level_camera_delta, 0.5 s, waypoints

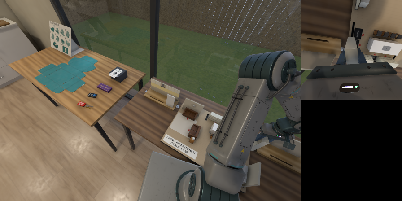R 597 638 240, 0 100 0, -95 0 32, 31. Base. Camera 777, 0 78 63, 100 0 0

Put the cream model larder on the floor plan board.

R489503526500528500489 B500500500
